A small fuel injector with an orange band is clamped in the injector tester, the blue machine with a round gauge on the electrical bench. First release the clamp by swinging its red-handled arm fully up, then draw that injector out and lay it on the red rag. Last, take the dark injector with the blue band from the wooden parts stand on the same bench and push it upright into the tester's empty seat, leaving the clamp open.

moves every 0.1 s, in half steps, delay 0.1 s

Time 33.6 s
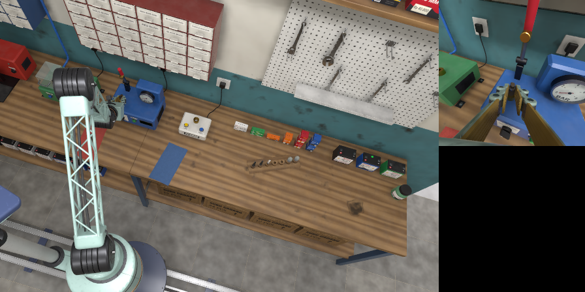C564 R395909516503561579600500496018e396743420

hold
hold
R500504498500500500531
hold
hold
hold
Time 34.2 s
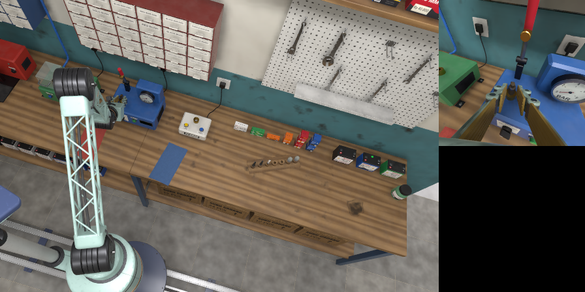C564 R395910516503561579600500496037e396744420

hold
hold
R501496496
R500488486
R499474472
R496460456
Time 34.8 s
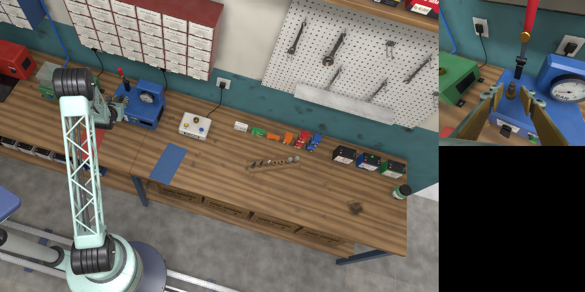C564 R395909515503561579600500496050e396742419

R498444452
R498432456
R498424464
R497420472
R498432478
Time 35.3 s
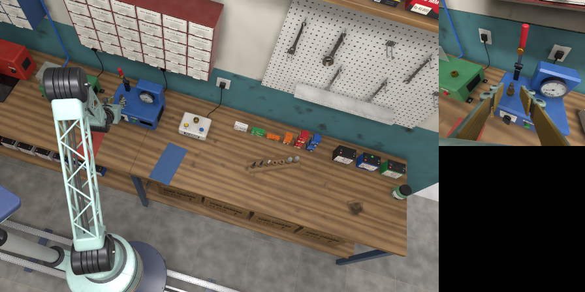C564 R394893503503561579600500496050e396727407

R500454486
R501474494
hold
R500498500
hold
